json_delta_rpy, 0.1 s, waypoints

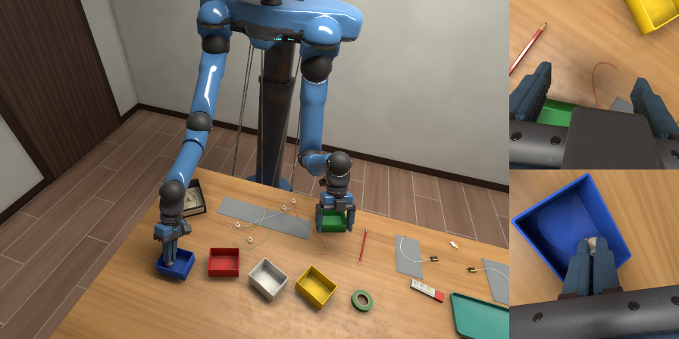R 801 -5 49, 51 15 -85, 85 -22 48, 8. L 505 457 121, 39 23 -89, 48 -88 -1, 94. Camera 1126 418 909, -67 -28 -69, -41 91 3

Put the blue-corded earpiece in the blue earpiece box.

{"right": {"position": {"x": 4.6, "y": 5.6, "z": -13.8}, "rotation": {"roll": 19.2, "pitch": 12.0, "yaw": -34.1}, "grip": 0.05}, "left": {"position": {"x": -0.4, "y": -0.2, "z": -0.3}, "rotation": {"roll": -0.2, "pitch": 0.0, "yaw": -0.4}}}
